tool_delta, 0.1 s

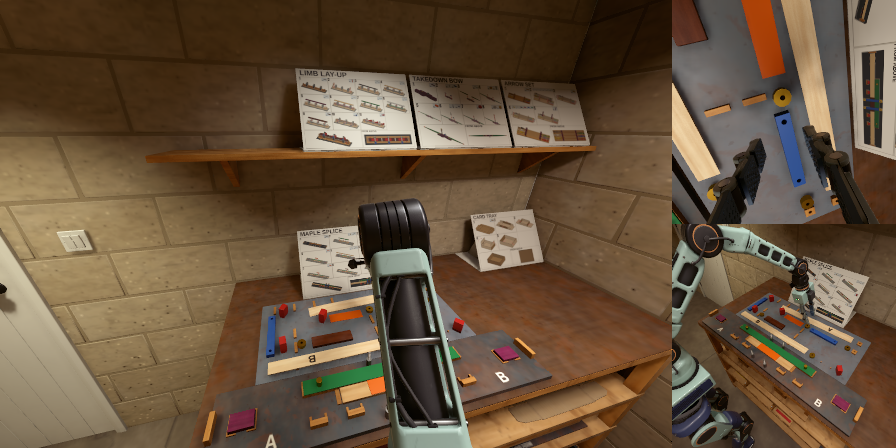R 161 564 676, 15 96 24, -26 -20 95, 48. Base. Camera 691, 0 39 92, 100 0 0

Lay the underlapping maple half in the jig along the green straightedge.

R483547509498501499501 B500500500
